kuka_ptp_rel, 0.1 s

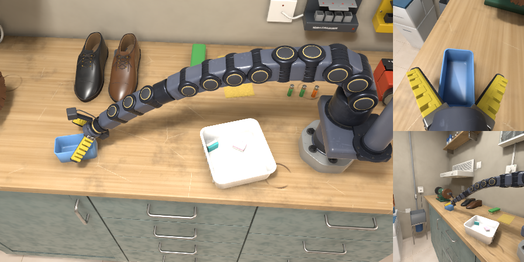R joints 3 32 -3 6 72 3 102, 735 55 63, 81 19 -55, 23 -97 -1, 88. Camera 349 567 889, 4 -57 -82, -100 -7 0

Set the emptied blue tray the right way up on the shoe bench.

PTP_REL {A1 5.88, A2 -1.33, A3 -4.27, A4 1.03, A5 2.87, A6 -0.53, A7 -0.28}
